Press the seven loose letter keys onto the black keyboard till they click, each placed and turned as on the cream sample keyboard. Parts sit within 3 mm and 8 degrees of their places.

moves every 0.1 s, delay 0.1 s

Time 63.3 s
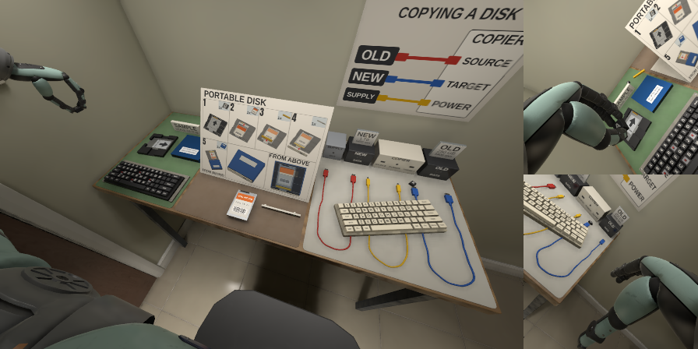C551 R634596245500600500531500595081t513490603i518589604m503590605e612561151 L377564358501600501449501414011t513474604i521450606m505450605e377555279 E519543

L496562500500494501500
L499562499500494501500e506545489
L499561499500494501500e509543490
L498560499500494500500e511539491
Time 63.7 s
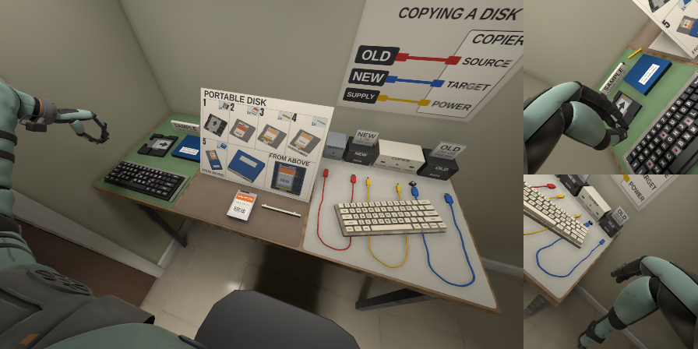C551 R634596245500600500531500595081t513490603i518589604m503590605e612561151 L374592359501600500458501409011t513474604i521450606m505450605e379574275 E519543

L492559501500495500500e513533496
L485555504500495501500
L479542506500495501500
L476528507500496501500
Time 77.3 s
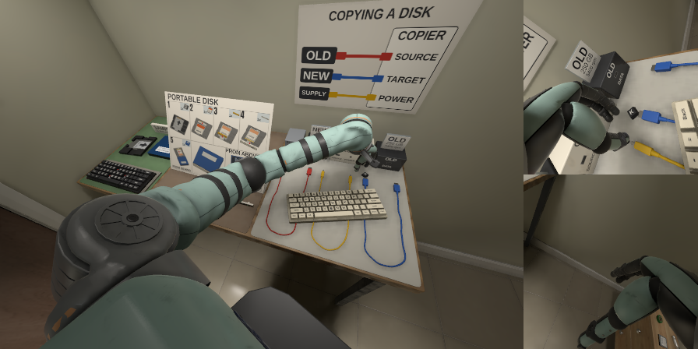C549 R631596197500600500563500578081t513490603i518589604m503590605e577562117 L576624354499600499418498443026t513480604i520441605m505442605e485590323 E539543

L503511502501502499500
L499505500
hold
L499499500
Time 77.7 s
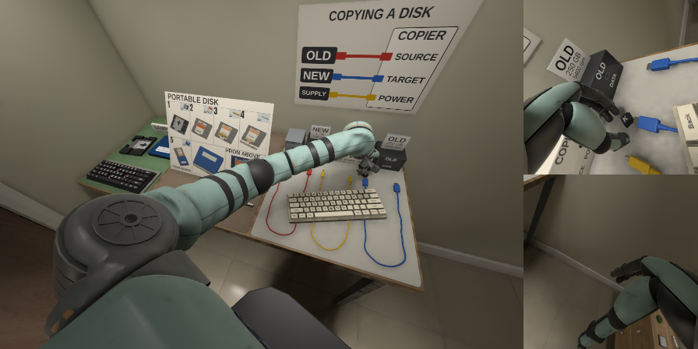C549 R631596197500600500563500578081t513490603i518589604m503590605e577562117 L579630355499600500416499446026t513480604i520441605m505442605e489590322 E539543

hold
Lt500498500i500502500m500501500
L500500501t500496500i500501500
L503502501t500498500i500501500m500501500
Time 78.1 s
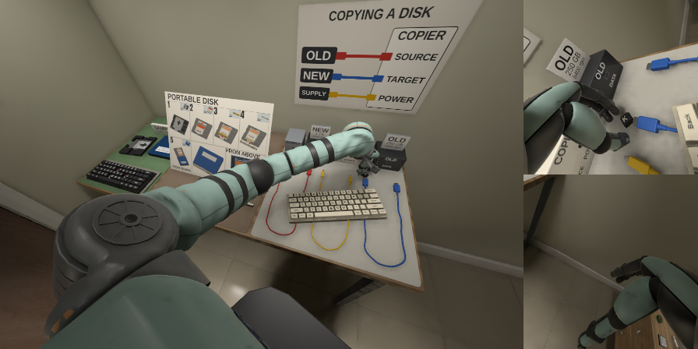C549 R631596197500600500563500578081t513490603i518589604m503590605e577562117 L579630355500600500416500446025t513480604i520442605m505442605e489590322 E539543

L505505502t500497500i500501500m500502500
L507507502500501499500t500501500m500501500
L506508501
L503508501500501500500
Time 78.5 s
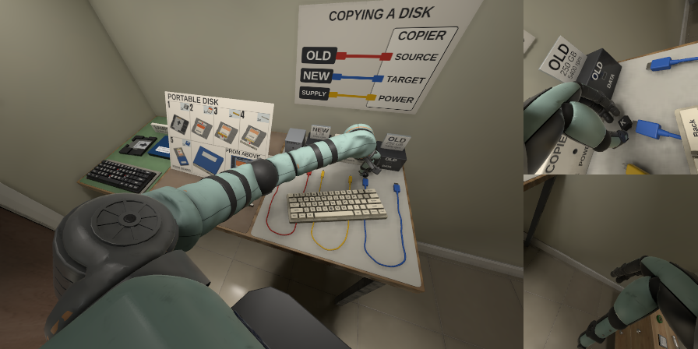C549 R631596197500600500563500578081t513490603i518589604m503590605e577562117 L582633356500600500416500446021t513477604i520443605m505444605e492589320 E539543

L500506501
L499503500
hold
hold
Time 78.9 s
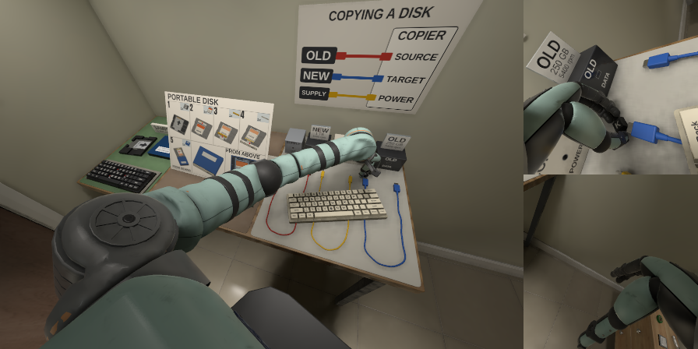C549 R631596197500600500563500578081t513490603i518589604m503590605e577562117 L583636357500600500415500447022t513478604i520444605m505444605e494589319 E539543

Lt500496500i500504500m500504500
hold
Lt500496500i500505500m500505500
Lt500496500i500505500m500505500
Lt500496500i500506500m500505500
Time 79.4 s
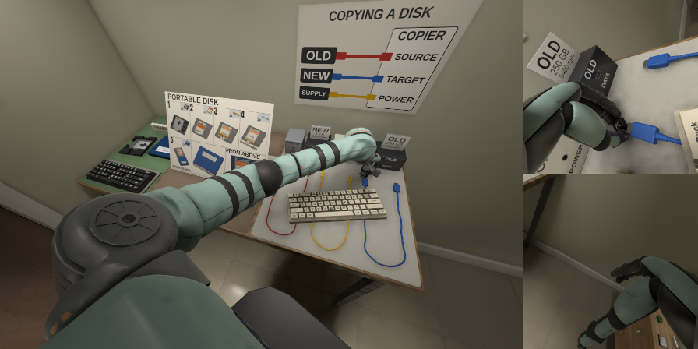C549 R631596197500600500563500578081t513490603i518589604m503590605e577562117 L583636357500600500415500447016t512475604i520446606m505448605e494589319 E539543

Lt500501500i500507499m501500500
Li500508499m500499500
Lt501495499i499503499m500503499
Lt501491498
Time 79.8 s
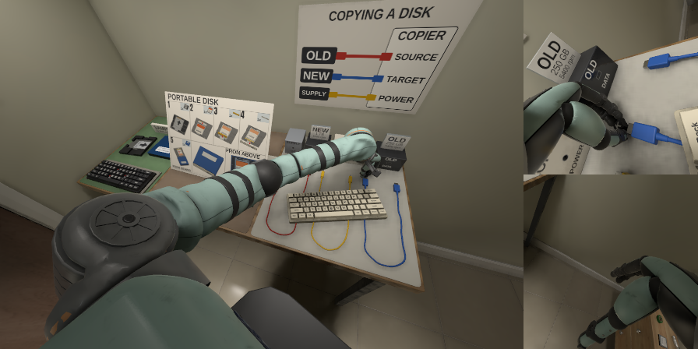C549 R631596197500600500563500578081t513490603i518589604m503590605e577562117 L583636357500600500415500447014t512476605i521451606m506449605e494589319 E539543

hold
Lt501493499i499502499
Lm500503499
hold
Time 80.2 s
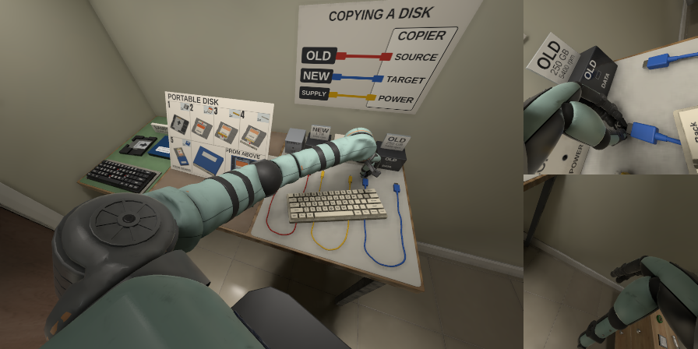C549 R631596197500600500563500578081t513490603i518589604m503590605e577562117 L583636357500600500415500447012t512474604i520450606m506450606e494589319 E539543

hold
L498492500
L497485500
L494478499500499500500
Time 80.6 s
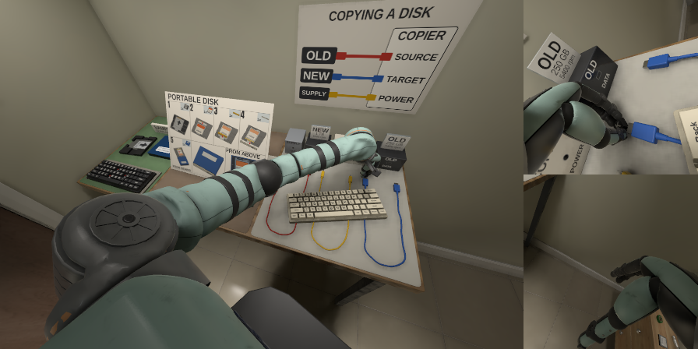C549 R631596197500600500563500578081t513490603i518589604m503590605e577562117 L583635357500600500415500447012t512474605i520449606m506450606e494589320 E539543

L489474498500497500500
L480475498500496500500
L472478497500496500500
L464481496500496500500
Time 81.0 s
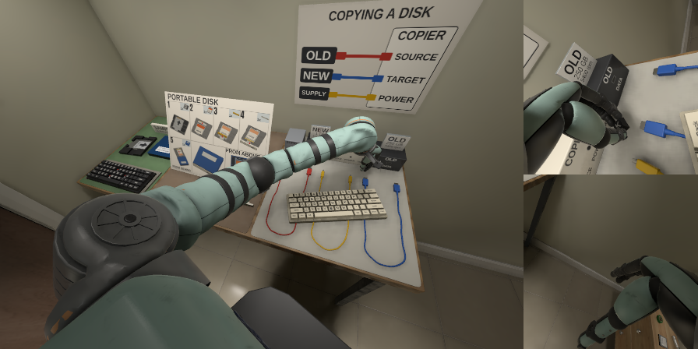C549 R631596197500600500563500578081t513490603i518589604m503590605e577562117 L577624356500600500418500443012t513474605i520449606m506450606e485590324 E539543

L458485495500496500500
L452487495499495500500
L448487495499494500500
L445486494499494501500
